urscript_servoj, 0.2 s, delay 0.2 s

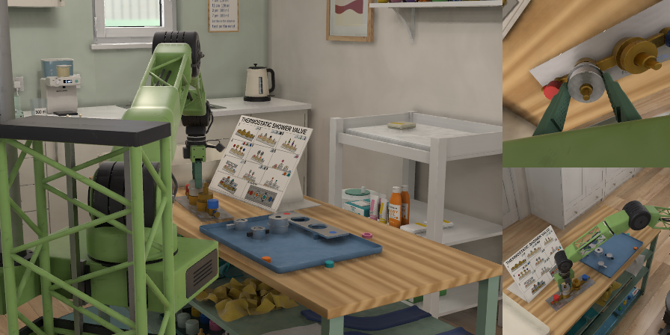R joints -18 66 57 0 57 76, 1066 326 71, 0 0 -100, -85 -53 0, 55. Torso joints 725. Base. Camera -1147 -697 628, 92 34 -20, 35 -94 0
servoj([-0.3140, 1.1486, 1.0024, -0.0036, 0.9941, 1.3329])
rq_move(119)
set_torso([0.725])
set_base([0.000, 0.000, 0.0000])

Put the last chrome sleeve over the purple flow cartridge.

servoj([-0.3140, 1.1518, 1.0006, -0.0036, 0.9933, 1.3328])
rq_move(83)
set_base([0.000, 0.000, 0.0003])
